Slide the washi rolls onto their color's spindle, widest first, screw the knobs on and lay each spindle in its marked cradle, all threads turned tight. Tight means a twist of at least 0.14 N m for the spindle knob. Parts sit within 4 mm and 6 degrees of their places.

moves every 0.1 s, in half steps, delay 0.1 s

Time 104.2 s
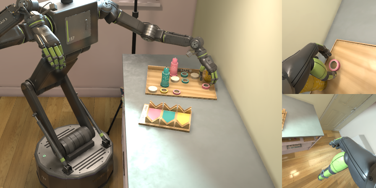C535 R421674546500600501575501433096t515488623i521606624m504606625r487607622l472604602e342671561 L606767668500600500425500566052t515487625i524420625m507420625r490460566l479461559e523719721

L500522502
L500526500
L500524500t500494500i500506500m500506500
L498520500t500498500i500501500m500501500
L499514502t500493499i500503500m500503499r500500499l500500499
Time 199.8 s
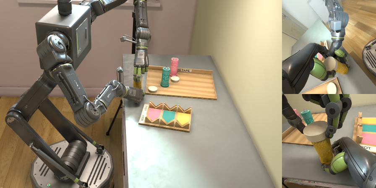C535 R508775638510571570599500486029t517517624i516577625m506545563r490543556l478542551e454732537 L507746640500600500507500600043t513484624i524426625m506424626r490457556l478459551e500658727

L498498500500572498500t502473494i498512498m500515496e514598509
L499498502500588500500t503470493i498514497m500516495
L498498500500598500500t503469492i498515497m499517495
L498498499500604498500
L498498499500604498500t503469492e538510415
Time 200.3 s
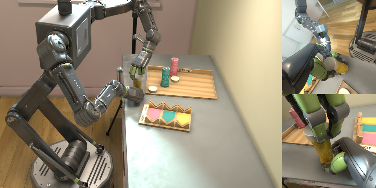C535 R508775638510571570599500486029t517517624i516577625m506545563r490543556l478542551e454732537 L507746641500600500574500567043t513483624i524426625m506424626r490457556l478459551e507678721

L498498500502606500500
L498498500501606498500e528500409
L498498500501606498500e522492409
L498500500501604498500e515482414
L498498500501596498500
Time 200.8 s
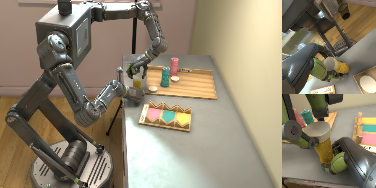C535 R508775638510571570599500486029t517517624i516577625m506545563r490543556l478542551e453732537 L507746641499600499599501485043t514484624i524427625m506425626r490457556l478459551e513678702

L500500502501580498500e505486441
L500500502501554498500t501484497i499507499m500508498
L499498502501526498500t499500500i500501500m500501500
Lt500502500i500498500m500498500
Lt499503500i500496500m500496500
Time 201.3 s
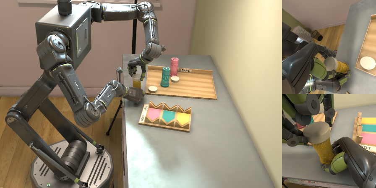C535 R508775638510571570599500486029t516517624i516577626m506545563r490543556l478542551e453732537 L507746641499600500572501431045t515486624i525426625m506425626r490457556l478459551e514675690

Lt500508500i500489500m500489500r500501502l500501501
Li499490500r500503503l501502505
Lt500504500m500495500r500502506l500501504
Lt500499500i499498500m501499499r500501504l500501503
Ll501501504
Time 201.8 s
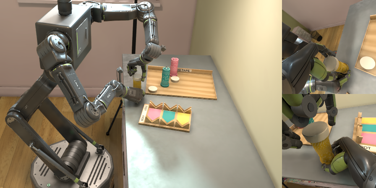C535 R508775638510571570599500486029t516517624i516577626m506545563r490543556l478542551e454732537 L507746641499600500572500431064t515493624i524415626m506414626r490460559l478460554e514675690

Lr500500502l501501504
L498498500500486498500r500500502
L498498500500460500500r500500502
L498500500500432500500r500500502l500500501
L498500500498410500500r500500502e494508561
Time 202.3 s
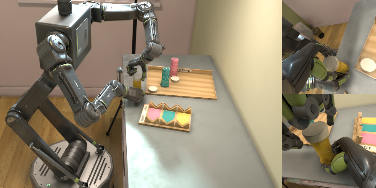C535 R508775638510571570599500486029t516517624i516577626m506545563r490543556l478542551e454732537 L507746641500600500581500441062t515491624i523415626m507415625r490460563l479461559e514676692

L496498501498400500500r500500502
L496496501498396500500e482498582
L498498500498396500500
L498496500498394500500e470494589
L498496499498394500500
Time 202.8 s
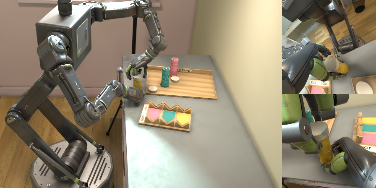C535 R508775638510571570599500486029t516517624i516577626m506545563r490543556l478542551e454733537 L507747641500600500593500538062t515491624i523415626m507415625r490460566l478461559e509677717

L498498499500394500500e462482577
L498498499500402500500
L498496499498410500500e468462547
L497498497498418500500e478442520
L497498497498436500500
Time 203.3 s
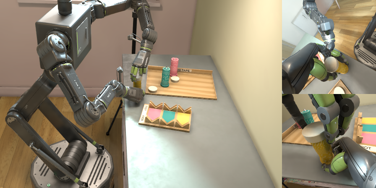C535 R508775638510571570599500486029t516517624i516577626m506545563r490543556l478542551e454732537 L507746641500600500534500594062t515491624i523415626m507415625r490460566l478461559e501671730

Rt501530492 L499496496498452500500e494442485
L498498499500458500500e498440474
L496498499500462502500
L496498499500464502500
L500498500500456500500
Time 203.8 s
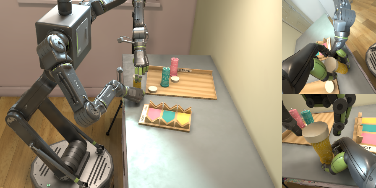C535 R508775638510571570599500486029t516517624i516577626m506545563r490543556l478542551e454732537 L507746640500600500487500599062t515491624i523415626m507415625r490460566l478461559e499657728

L500498500500440500500
L502498500500428500500e510556506
L502498500500416498500
L501498498500404498500e539538446
L501498498500396500500
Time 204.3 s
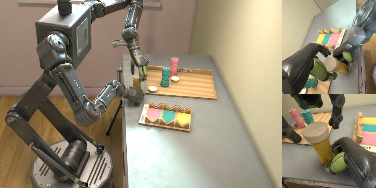C535 R508775638510571570599500486029t516517624i516577626m506545563r490543556l478542551e454732537 L507746640500600500434500575062t515491624i523415626m507415625r490460566l478461559e501671730

L500498498500394500500e552522397
L498498500500394500500
L498498500500394500500e533518387
L498500500502394501500e524476385
L498500500502394501500e510442385
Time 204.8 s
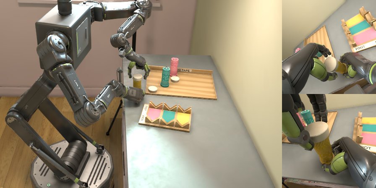C535 R508775638510571570599500486029t516517624i516577626m506545563r490543556l478542551e454732537 L507746640500600498401500487062t515491624i523415626m507415625r490460566l478461559e512678705

L498498500502404501500e502444413
L496498501502422501500e496460437
L499496502502450501500
L499498502500478502500
L499498502
